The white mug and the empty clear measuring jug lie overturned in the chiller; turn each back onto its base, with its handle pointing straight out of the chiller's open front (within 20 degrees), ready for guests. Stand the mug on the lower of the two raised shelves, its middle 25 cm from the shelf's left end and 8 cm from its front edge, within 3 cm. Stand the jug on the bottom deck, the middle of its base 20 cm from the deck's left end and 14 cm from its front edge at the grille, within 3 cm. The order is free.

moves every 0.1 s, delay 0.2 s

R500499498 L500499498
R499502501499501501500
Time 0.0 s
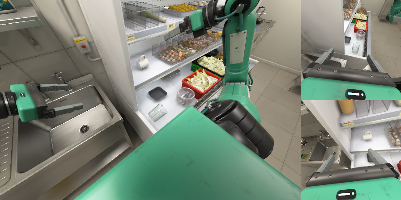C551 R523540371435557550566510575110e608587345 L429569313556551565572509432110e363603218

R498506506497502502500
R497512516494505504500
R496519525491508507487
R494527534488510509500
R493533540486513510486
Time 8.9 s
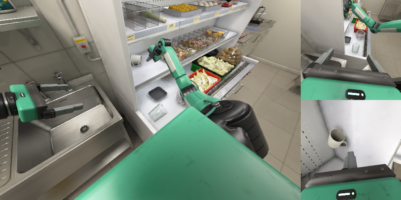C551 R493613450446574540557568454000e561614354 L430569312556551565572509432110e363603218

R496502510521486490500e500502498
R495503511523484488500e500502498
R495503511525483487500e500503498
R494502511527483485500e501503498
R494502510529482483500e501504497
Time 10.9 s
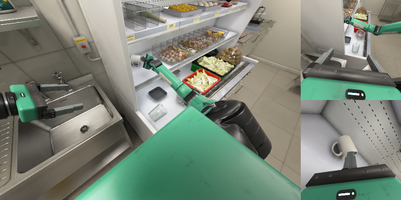C551 R478616463440516578525411537000e568620347 L430569312556551565572509432110e363603218

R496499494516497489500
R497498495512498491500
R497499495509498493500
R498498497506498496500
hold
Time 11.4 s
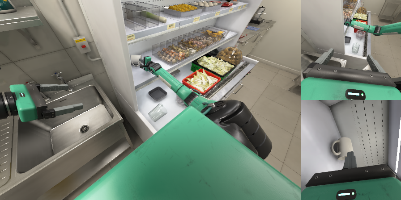C551 R476616461437507578502401510000e569621346 L430569312556551565572509432110e363603218

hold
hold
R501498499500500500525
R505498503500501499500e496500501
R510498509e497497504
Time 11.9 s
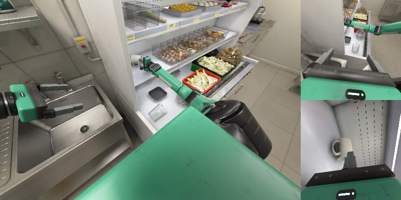C551 R476616461437505577500400507004e570620347 L430569312556551565572509432110e363603218

R513499516500501500500e501488510
R514498522501502500500e503479516
R506499522e496476519
R495499520e488477519
R488499518
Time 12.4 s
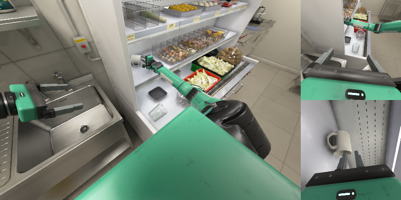C551 R481616471438505579499400506025e570613352 L430569312556551565572509432110e363603218

R486498517
R487498515
R489499512
R493499507
R495498504
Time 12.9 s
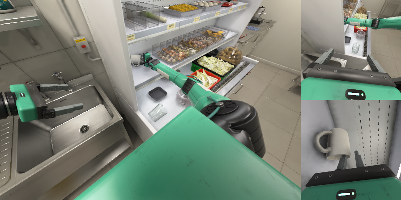C551 R474617480439505579499400506025e561603361 L430569312556551565572509432110e363603218

hold
hold
hold
R499498498500500500475
hold
hold
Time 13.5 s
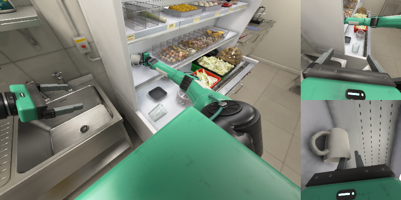C551 R473617482439506579499400506025e559600362 L430569312556551565572509432110e363603218

hold
R499495497500500499500
R496493497499500495500
R492490498499500491500
R489488498498500487500
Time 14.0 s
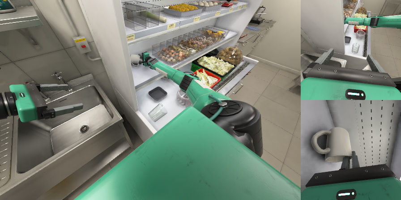C551 R473617482439507579497400507008e559599362 L430569312556551565572508432110e363603218

R489488498498500486500
R491489498498500489500
R494492498499500494500
R498495498500500498500
hold
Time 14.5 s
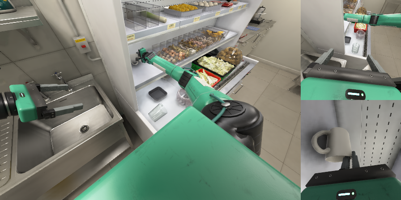C551 R468613483442524578475404511008e556594365 L430569312556551565572508432110e363603218

hold
hold
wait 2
R499497496
hold
hold
